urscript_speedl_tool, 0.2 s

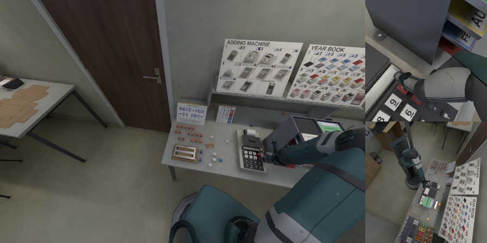R 512 788 273, -43 85 31, 87 48 -10, 0, tips 64 45 113, 20 44 120, 5 37 105. Base. Camera 850, 0 81 59, 100 0 0

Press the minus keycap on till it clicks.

speedl(in_tool([-0.004, 0.010, 0.018, 0.00, 0.00, 0.00]), a=5)
rq_move(255)
set_thumb([0.000, 0.000, 0.000])
set_index([0.004, 0.018, 0.001])
set_middle([0.000, 0.000, 0.000])
set_base([0.000, 0.000, 0.00])
